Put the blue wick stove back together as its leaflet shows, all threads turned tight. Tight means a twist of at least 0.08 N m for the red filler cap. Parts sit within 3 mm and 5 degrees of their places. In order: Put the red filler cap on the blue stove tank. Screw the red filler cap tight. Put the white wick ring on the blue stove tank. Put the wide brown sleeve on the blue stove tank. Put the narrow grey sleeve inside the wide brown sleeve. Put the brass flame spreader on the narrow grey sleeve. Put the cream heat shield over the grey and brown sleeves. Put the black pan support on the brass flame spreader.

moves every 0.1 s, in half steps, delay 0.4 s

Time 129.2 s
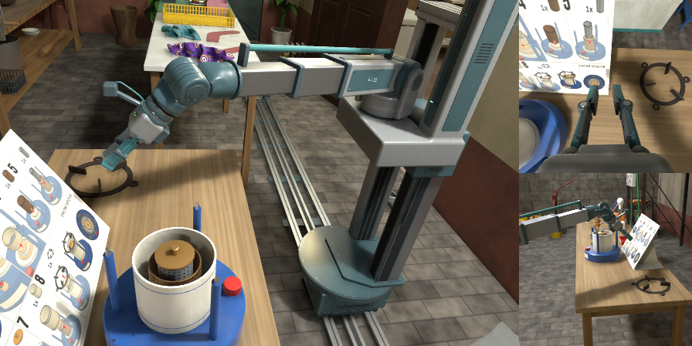C534 R430611415433573486477498597024e487572438

R428538597499522502500
R428544597499522502500
R429548595501522503500
R431554592501520503500
R436558588499520502500
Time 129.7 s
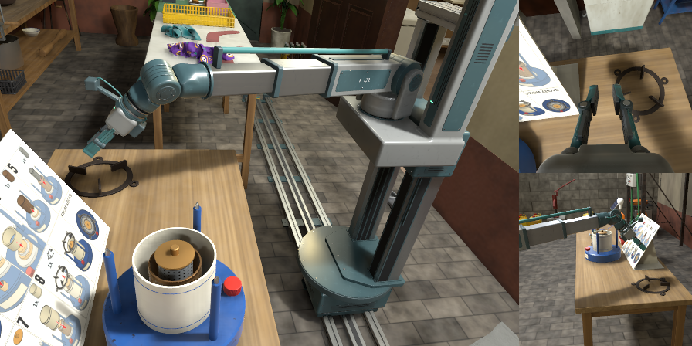C534 R411619439431572498496499600024e470581455

R446564570499516502500
R461564551500512500500
R479558529500508500500
R491544511
R499528502
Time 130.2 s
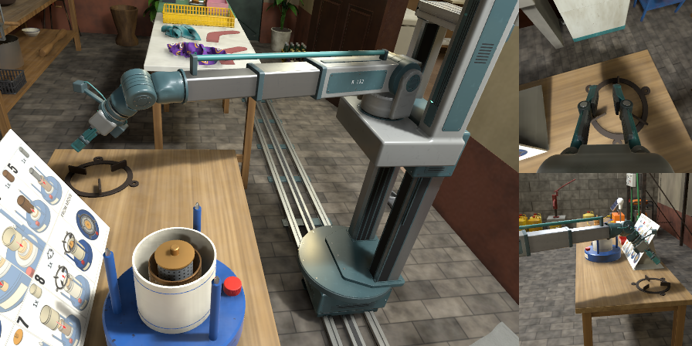C534 R396630458430571508511500599024e458589464

hold
hold
hold
R496502502502498501500
R492506507
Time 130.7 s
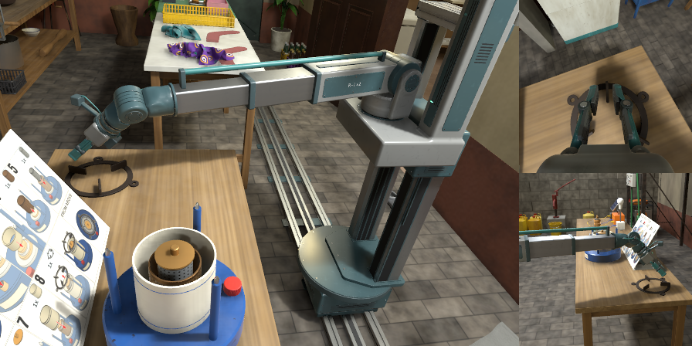C534 R391641465431571512517501599024e453600468

R492526507
R495546504500498500500
R499558502
R500554500
R500542500
R500530500500500500476
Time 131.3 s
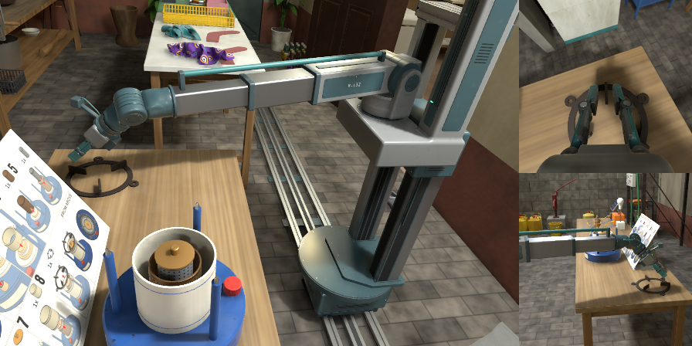C534 R390643465430571512516500599024e452602469

R500516500
R500508500
hold
hold
hold
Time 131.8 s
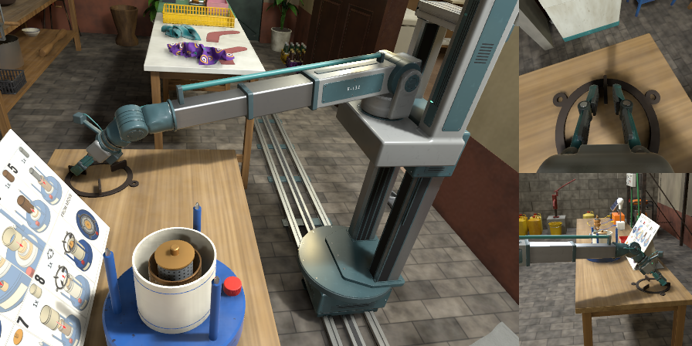C534 R389654465430571511515500599024e452611469

hold
hold
R500482500
R501460498500502500500
R505426496500508500500
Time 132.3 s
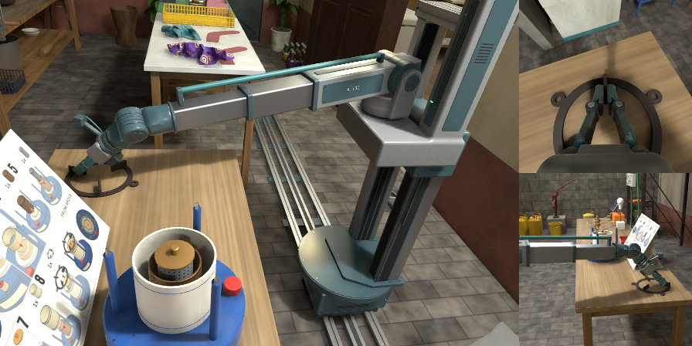C534 R389655465430571511515500599005e452612469

R511400488500516500500
R520386473501520498500
R531382458500520500500
R542388443500520500500
R551396432500518500500
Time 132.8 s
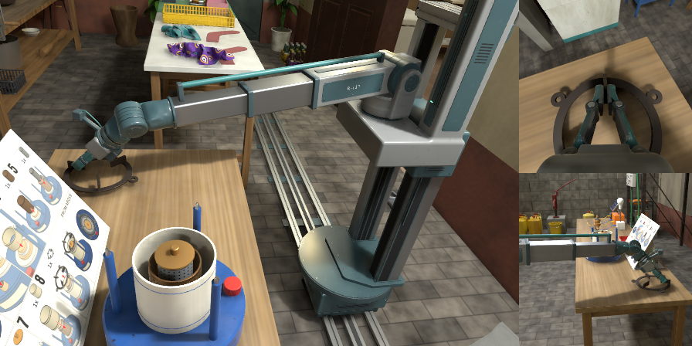C534 R390649465430570512517500599005e452607468

R557408422500518500500
R561416415500516500500
R563424410500516500500
R567430407498514499500
R569436404500514500500
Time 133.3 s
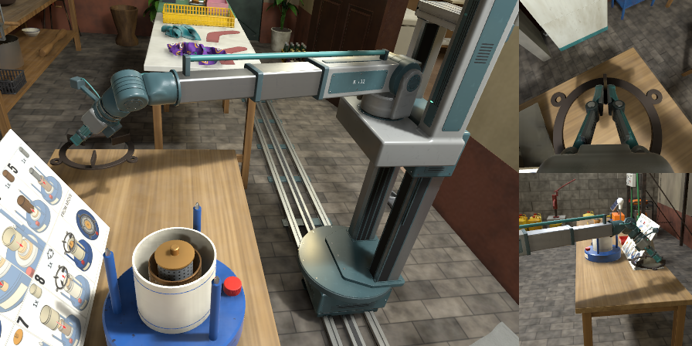C534 R397624455433570523532500595005e457585455

R571444400500514500500
R572450398501514498500
R573454397499512497500
R574458395498512499500
R577460394500512500500
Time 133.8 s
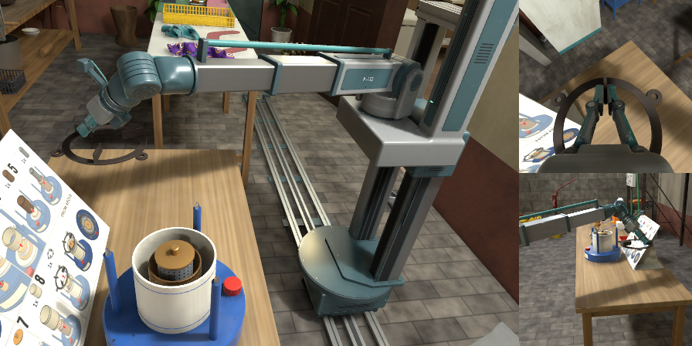C534 R412607435436570530543500590005e469570433

R577466394500512500500
R578470393500512500500
R578474393498512499500
R578478393498512499500
R578484393501512498500
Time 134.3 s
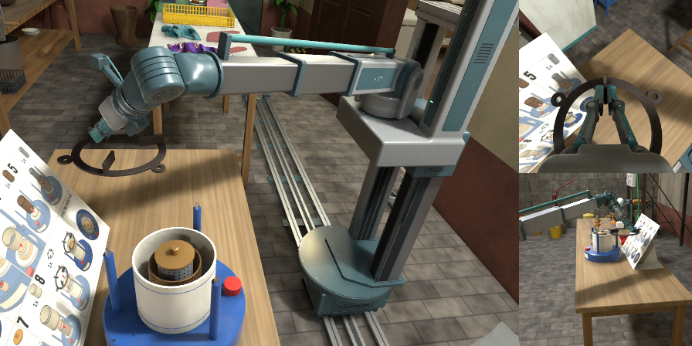C534 R430596412439571537552500585005e482560408

R577490390501512498500
R577498390500512500500
R577508394498512499500
R568524410498512499500
R554540427498510499500
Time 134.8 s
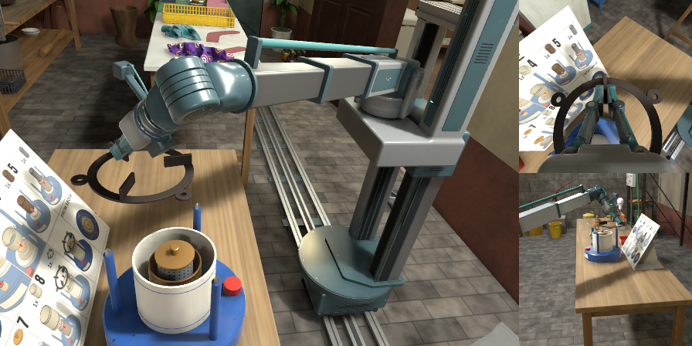C534 R448591388443570543560500580005e495555383

R531546458500508500500
R514544480
R502526497
hold
hold
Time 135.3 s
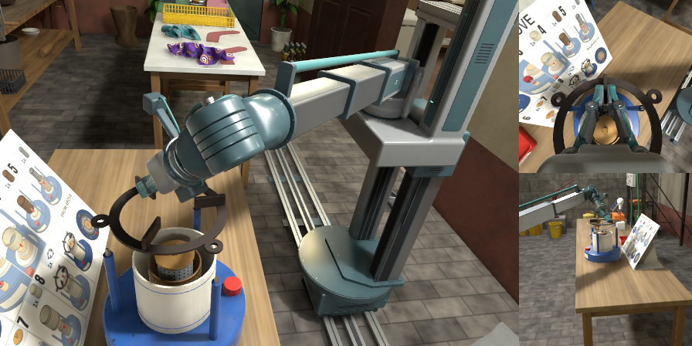C534 R464594366447570548567500574005e507558360

hold
R502508501498500499500
R502518501
R500524500
R500524500
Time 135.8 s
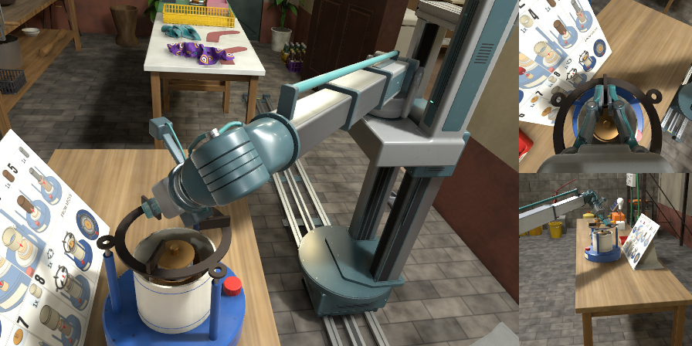C534 R466600364448570549569500573005e508563357

R500520500
R502516501
R500510500
hold
hold
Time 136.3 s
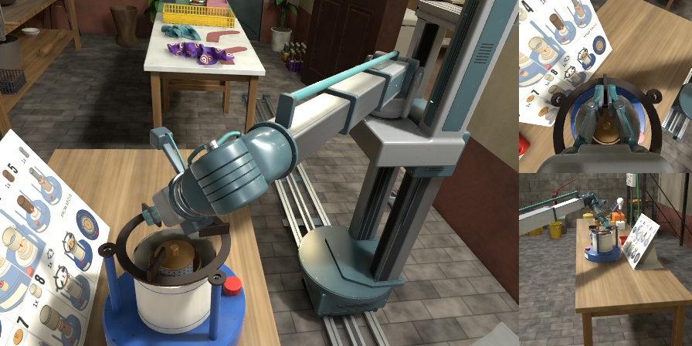C534 R466605364448570549569500573005e508567357

R500504500498500499514
hold
hold
hold
hold
hold
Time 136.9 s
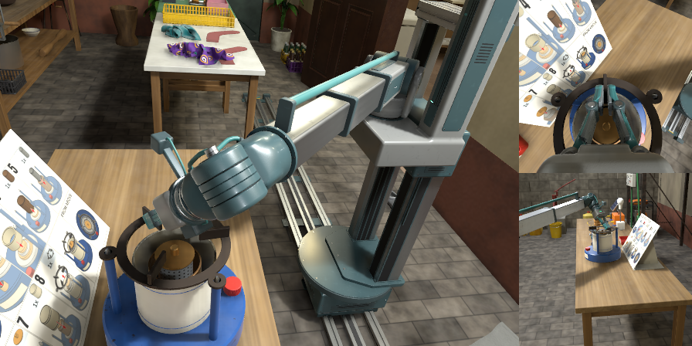C534 R466606364448571548568500573007e508569358

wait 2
R500484500
R500466500500500500530
R502440504
R507420508500500500540
R516406521500500500540
R526404531500500500540
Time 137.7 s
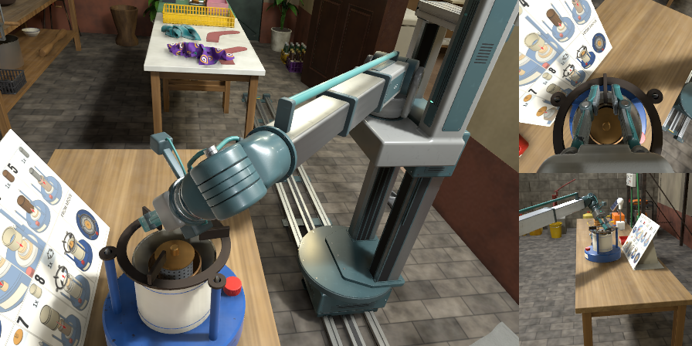C534 R466606364449571548568500573020e508568358

R532418537502500501540
R528438535502500501539
R519466523
hold
hold
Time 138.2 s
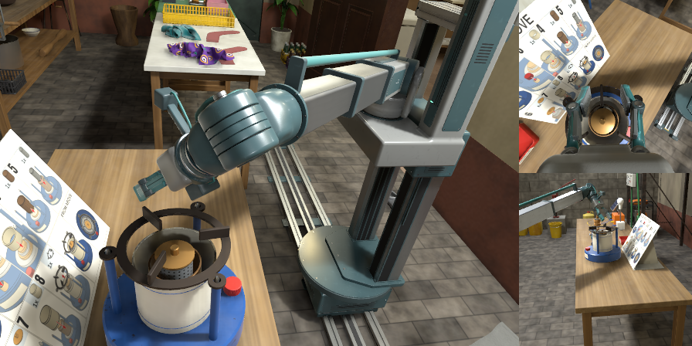C534 R468589367449571548568500573057e510552361

hold
hold
hold
hold
hold
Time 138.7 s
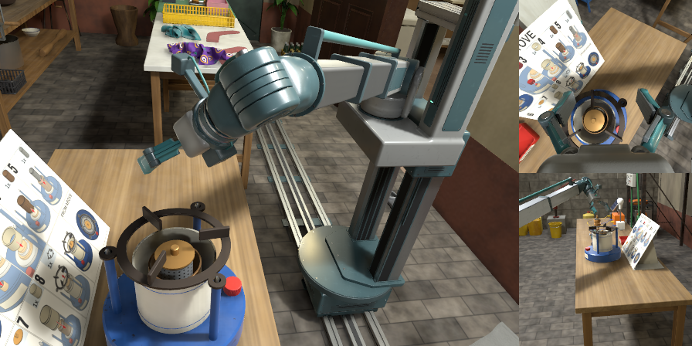C534 R472580372448571548568500573096e514545365

hold
hold
hold
hold
hold
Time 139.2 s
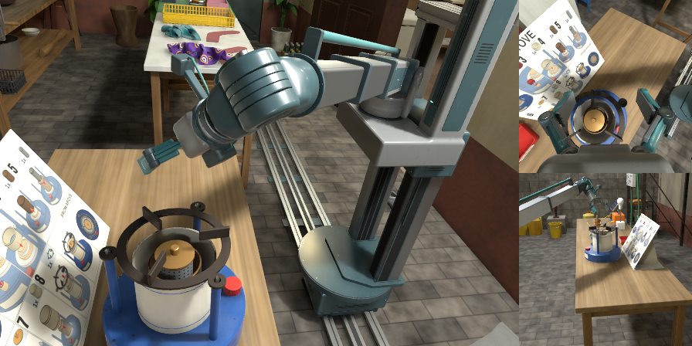C534 R472580372448571548568500573096e514546365

hold
hold
hold
hold
hold
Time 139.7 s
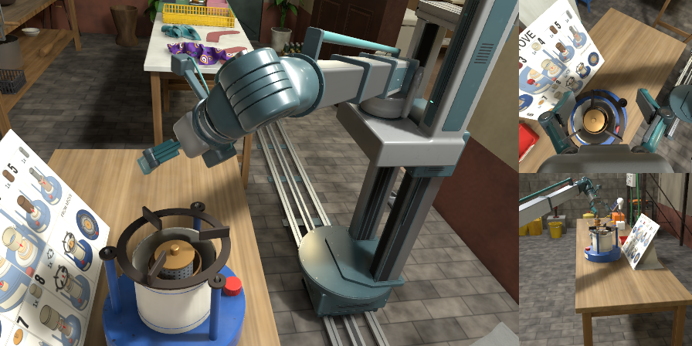C534 R472580372448571548568500573096e514546365

done
